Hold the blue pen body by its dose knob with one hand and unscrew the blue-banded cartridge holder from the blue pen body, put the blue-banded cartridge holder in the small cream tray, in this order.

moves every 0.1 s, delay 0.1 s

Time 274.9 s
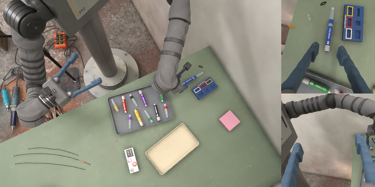C576 R451675321571507570570503429124e371735316 L550733323543587525551500414044e536656386

L505527503
L506532504500499500500
L506530504
L505524504
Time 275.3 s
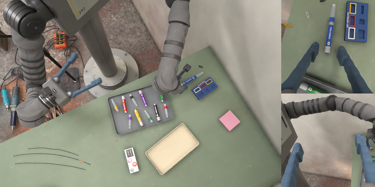C576 R451675321571507570570503429124e371735316 L552740323543587526551500414044e536661386

L504516502
L504510501
L502506501
hold
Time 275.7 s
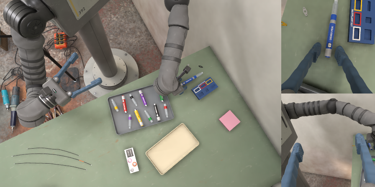C576 R451675321571507570570503429124e371735316 L553747324543587526552500414034e536665387

hold
L500502500500500500466
hold
hold
L501502500
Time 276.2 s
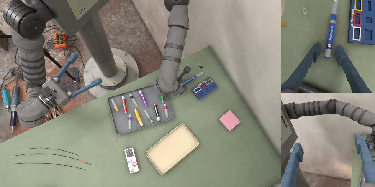C576 R451675321571507570570503429124e371735316 L554747325543587526552500415032e536666387

hold
hold
hold
hold
R502502496498499501460 L500486500
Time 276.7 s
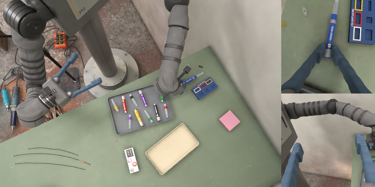C576 R451675321571507570570503429124e371735316 L554748325543587526552500414014e536666387

R505504491497498501460 L499472500500501500500
R508506486495497502460 L496460497501506499500
R510507483494497503460 L491459495503511499500
R511508481492497503460 L486468492504517498500
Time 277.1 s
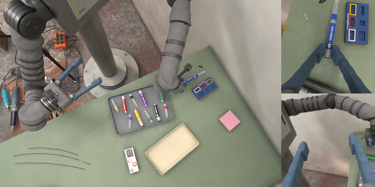C576 R453676318569511572572501431084e370732312 L553738324544586524548500413014e537660388

R511508480492497503464 L482479490505520498500
R510508481492497503500 L481489489505522497500
R510508481492497503500 L480492488505523497500
R510508481492497503500 L480492488505523497500
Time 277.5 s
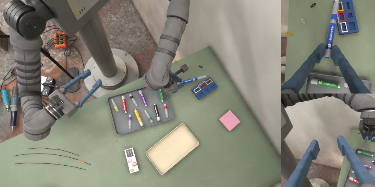C576 R457679311565520573575498434044e369725303 L547731321552584517526504404014e536653386

R511508481492497503500e502479477 L480492488505523497500
R510508480492497503500e503479478 L480492488505523497500
R510508481492497503500 L480492488505523497500
R510509481491497503500 L480492488505523497500
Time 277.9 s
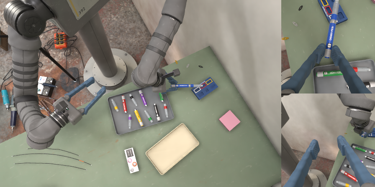C576 R460682304561529574578494438044e369718295 L540728317558581507499509400014e534649385

R510509481491497503500 L480492488505523497500
R509508481492497503500 L480492488505523497500
R509508481492497503500 L480492488505523498500
R509508481492497503500 L480492488505522498500
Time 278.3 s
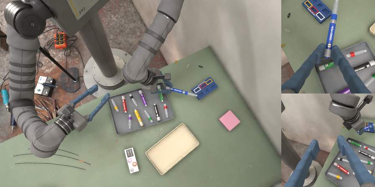C576 R463685298557538573581491442044e370710288 L533726312562579495472516405014e532645384

R510508482491497503500 L479492488504522498500
R509508482492497503500 L479493488504523497500
R509508482492497503500 L479492488504523497500
R509508481492498503500 L479492488505523497500
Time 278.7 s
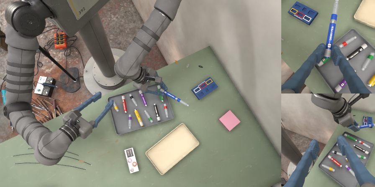C576 R467688291551548571584489447044e373700281 L525723308561577481446523419014e530640383

R509508481491498503500 L479492488505523497500
R509508482491498503500 L479492488505523497500
R509508482491497503500 L479492488504523497500
R509508482492497503500 L479493488504523498500
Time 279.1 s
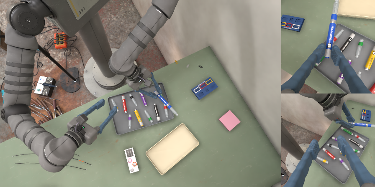C576 R470691284547557567586487451044e376694277 L518720304557576469427530438014e529637383

R508508482492497503500 L479493488505523498500
R508508482491497503500 L479492488505523498500
R508508482491497503500 L479492488505523497500
R509508482491498503500e514489494 L478492489504523497500
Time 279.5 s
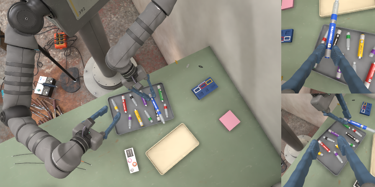C576 R473693279543564564588486455044e380689275 L512717300550577460415534459014e529635384

R509508482492498503500 L478493489504524497500
R508508483492498503500 L478493489504524497500e504499504
R508508483491497503500 L479492489505523497500e504500503
R508509483491497503500 L478492489505523498500e503499503
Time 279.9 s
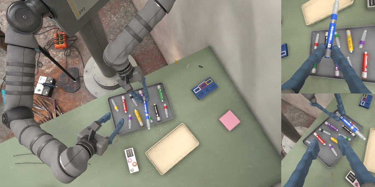C576 R476696272538572558590485460044e386684272 L503715296540577451409540489014e530634385

R508508482491497503500 L478492489505523498500e502498502
R508508482492498504500 L479492488504523498500
R507507483492498503500 L479493489504523497500
R507507485492498503500 L482494491504520498500
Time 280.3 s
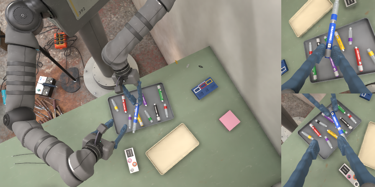C576 R478699267534578553592485464044e389681271 L496712292529579447410542513014e530633386

R505506488493498502500 L484495492503516498500
R503503492 L490496495502510499500
hold
R500500499
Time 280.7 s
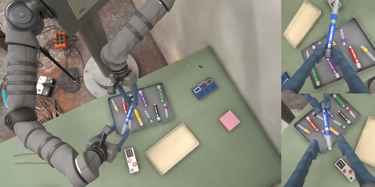C576 R480701263531582548593484467044e392678270 L491711290521581445415543531014e530633386

hold
hold
R503511506500501500490
R506522512
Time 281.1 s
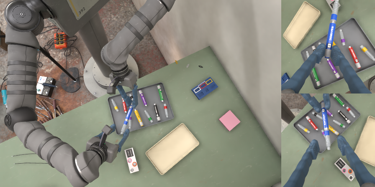C576 R480701263531582548593484467044e393677270 L491711290521581445415543531014e530633386

R508529516501501500500
R508527515501501500500
R507522512
R505515509500501500500
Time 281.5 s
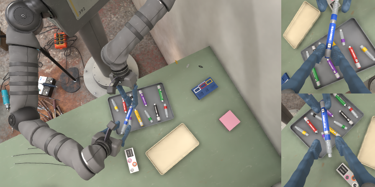C576 R483710268531582548593485466034e392684272 L491711290521581445415543531014e530633386

R503509505
hold
hold
R500500500500500500466
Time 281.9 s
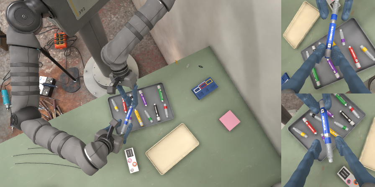C576 R484713269532582548593485465034e392686273 L491711290521581445415543531014e530633386

hold
hold
hold
hold
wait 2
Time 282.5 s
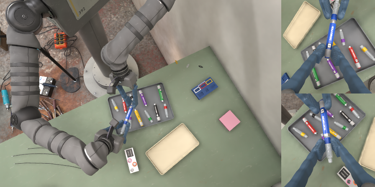C576 R484713269532582548593485465013e392686273 L491711290521581445415543531014e530633386

hold
R500500500497501492500e488514505 L500500500503500507500
R500500500495501484500 L500500500506499515500
R500500500492502478500 L500500500508499522500
R500500500492501477500 L500500500508498523500
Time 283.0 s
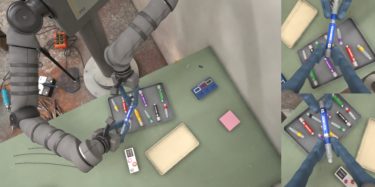C576 R484713269544579543589470465013e385692275 L491711290509586450410529533014e534637388

R500500500492501477500 L501500500507498523500
R499500500492501477500e468531522 L501500499507497523500
R499500500492501476500 L501500499508497523500
R499499500492501476500 L501500499508497523500
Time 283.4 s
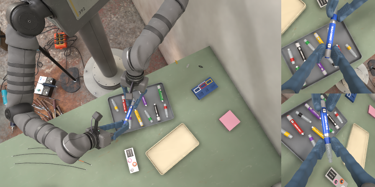C576 R484713269563570535578446467013e376700280 L491711290488590458406503533014e538643390

R499500500492501477500 L501500500508497523500
R500500500491501477500 L501500500508497523500
R500500500491501477500e487538536 L502500500508497523500
R499500500491501477500 L501500499508498523500
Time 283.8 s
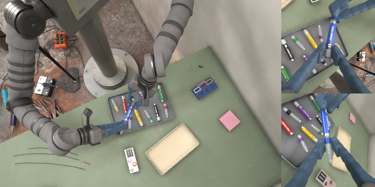C576 R484713269581553527559424473013e367711290 L491711290464587466408474530014e540652391

R499500500492501477500 L501500499508498523500
R499501500492501477500 L501500499508498523500
R499501500492501476500 L501500500509497522500
R499501500492501478514 L501500500508497521500
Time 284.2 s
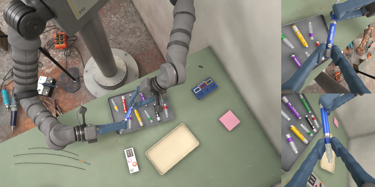C576 R484712269594528521532407481013e365727307 L491711290439575475421443523014e539663390

R499501500494501484500 L500500500506498515500
hold
hold
hold
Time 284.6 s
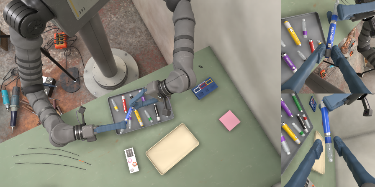C576 R483713269597515518518403486027e367732314 L492711290430567477429432519014e537667388

hold
hold
hold
R501500500503499508500e499491487 L500500500497500492500
R501499500505499515500e496481474 L500500500494501485500
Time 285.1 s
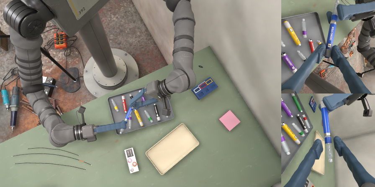C576 R483713269597515519518403486027e367732314 L491711290430568477429432519014e537667388

R500498500507498521500e495470462 L500499500492501478500
R500499500508498523500e496465459 L501500500491501477500
R500500500509498524500e500462458 L500500500491501477500
R500500500509499524500e504461459 L500500500491501477500
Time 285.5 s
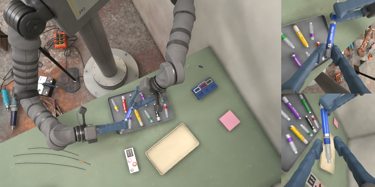C576 R484712269590536523541411479027e365724304 L491711290448580471415454525014e540661391

R499500500509499524500e508461461 L500499500491501477500
R499500499508498524500 L500499500491501477500
R499500499508498524500 L500499500491501477500
R500499499508498523500 L500500500491501477500
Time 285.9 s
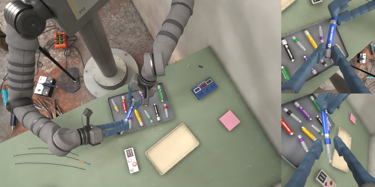C576 R484713269576557530565429471027e368711290 L491711290471588462406482530014e541652392

R500499500508499523500 L500499500491501477500
R500500500508499523500 L500500500491501477500
R500500500508499524500 L500499500491501477500
R500500500509498524500 L500500500491502476500
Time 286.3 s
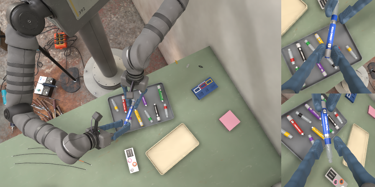C576 R484713269557573538582453467027e376699280 L492711290495588453406511531014e539642391

R500500500509498523500 L499499500491502476500
R500500500508498522500 L500500500491501478500
R500499500505499516500 L499499500494501485500
hold
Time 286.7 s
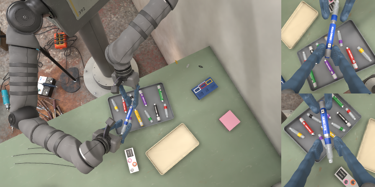C576 R484713269535581547592480465027e388688274 L491711290517581443413540530014e533634388

hold
R500500500500500500473 L500500500
R500500500
hold
hold
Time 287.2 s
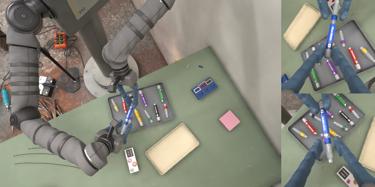C576 R484712269532582548592485465027e392685272 L491710290520579442415543530014e531632387

hold
hold
R500500500499500499500 L500500500500500501500
R500500500497500492500e489513505 L500500500503499507500
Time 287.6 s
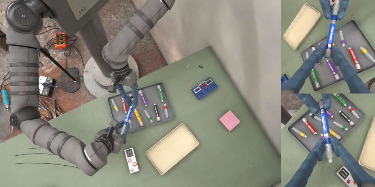C576 R484712269532582548592484465013e392685272 L491710290520579442415543530014e531632387

R500500500494501485500 L500500500505499515500
R500500500493502479500 L500500500508498521500
R500500500492502477500 L501500500508497523500
R500500500492501477500 L501500500508497523500
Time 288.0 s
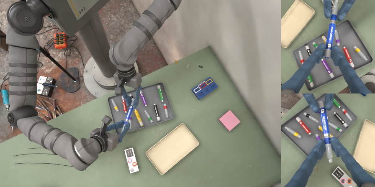C576 R484712269547578541587466465013e385691275 L491711290506585448409525532014e535636389

R500500500492501477500 L500500500508497523500
R500500500492501477500e470531524 L501500500507498523500
R500500500492501477500e473534527 L501500499507498523500
R500500500492501477500e477536530 L501500499508498523500
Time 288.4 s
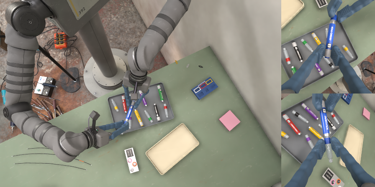C576 R484712269570564532571437469013e371704284 L491711290479588458405492530014e541647393

R500500500492501477500e481536532 L501500499508497523500
R499500500491501477500e485537535 L500500500508497523500
R499500500491501477500 L500501500508497523500
R499500500491501477500 L501501500508497523500
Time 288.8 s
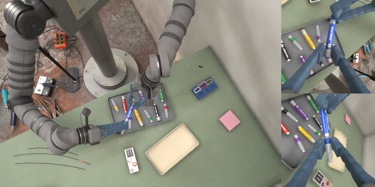C576 R484712269584547526553419475013e366714293 L491711290458584465410466527014e542654393

R499500499492501477500 L501500499508498523500
R499500499492501477500 L501500499508498522500
R499500499492502478514 L500500499508498521500
R499500500494501484500 L500500500506498515500
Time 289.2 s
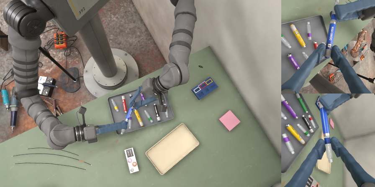C576 R484712269596522520525405484013e365729309 L491711290435571473424438520014e540665391

R500500500
R500500500
hold
hold
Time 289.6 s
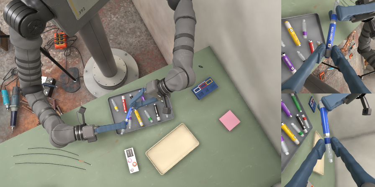C576 R484712269597515519518403486013e366731313 L491711290430567474428432517014e539667390

hold
hold
hold
hold
hold
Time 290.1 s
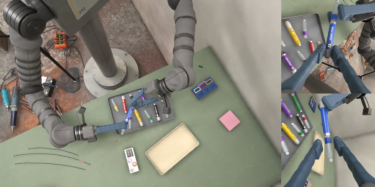C576 R484712269597516519518403487027e366731313 L492711290431567474428432517014e539667390

hold
R500500500503500508500 L500500500497501493500
R500500500506499515500e495480475 L500500500494501485500
R500499500508498521500e495471464 L500500500492502478500
R500500500508498523500e498466461 L500500500491502476500
R500500500508498524500e501463460 L500500500491502476500
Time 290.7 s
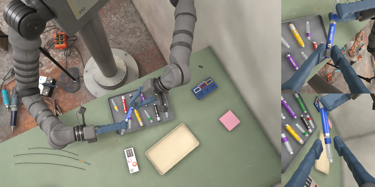C576 R484712269594527521531407482027e365726306 L491711290440575471420444521014e541663392

R500500500508499524500 L500499500491502477500
R500500500509499524500 L500499500492501477500
R499500500509499524500 L500499500492501477500
R499500499509498523500 L500500500492502477500
